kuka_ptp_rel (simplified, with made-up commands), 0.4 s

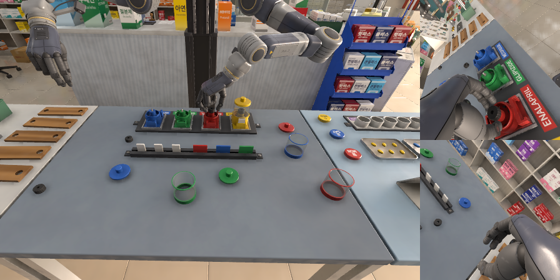R joints 98 97 -90 107 106 -52 -14, 414 -388 202, 0 0 -100, 94 33 0, 27, tips 15 26 125, 24 68 126, 6 67 125, -10 40 66, -21 39 60. L joints 51 66 -98 111 83 -59 -30, 357 51 78, 0 0 -100, -5 100 0, 30, tips 15 -25 124, 24 -70 125, 6 -69 125, -10 -40 64, -22 -40 57. Torso joints 566. Base. Camera 982 36 445, -77 1 -64, 0 100 2

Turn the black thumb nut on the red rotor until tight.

R: PTP_REL {A1 -0.08, A2 0.00, A3 0.00, A4 -0.10, A5 0.03, A6 -0.03, A7 -0.01}
R: GRIP(26.7)
L: PTP_REL {A1 2.31, A2 -13.55, A3 -3.99, A4 13.59, A5 -45.92, A6 -12.98, A7 56.55}
